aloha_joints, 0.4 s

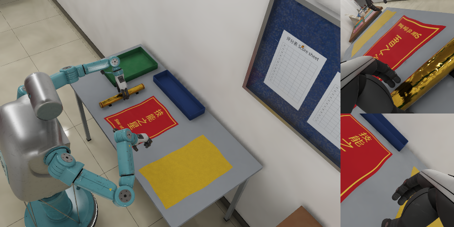R joints 65 50 -47 128 44 -95 58, 512 -214 882, 0 0 -100, 100 1 0, 40, tips 15 20 124, 21 74 125, 4 75 125. L joints 83 30 -56 46 98 -86 -78, 631 243 812, -1 0 -100, -4 100 0, 62, tips 15 -8 125, 21 -85 126, 4 -86 125. Torso joints 192. Base. Camera 59 -1062 2324, 38 51 -77, 84 -55 5
[1.444, 0.525, -0.985, 0.805, 1.704, -1.493, -1.366, 0.65, 0.015, -0.008, 0.125, 0.021, -0.085, 0.126, 0.004, -0.086, 0.125, 1.140, 0.868, -0.826, 2.242, 0.766, -1.667, 1.010, 0.42, 0.015, 0.020, 0.124, 0.021, 0.074, 0.125, 0.004, 0.075, 0.125, 0.192, 0.000, 0.000, 0.000]

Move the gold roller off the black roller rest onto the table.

[1.436, 0.511, -0.985, 0.773, 1.697, -1.482, -1.392, 0.62, 0.015, -0.010, 0.125, 0.021, -0.083, 0.126, 0.004, -0.083, 0.125, 1.139, 0.868, -0.826, 2.242, 0.766, -1.666, 1.009, 0.42, 0.015, 0.019, 0.124, 0.021, 0.075, 0.125, 0.004, 0.075, 0.125, 0.192, 0.000, 0.000, 0.000]
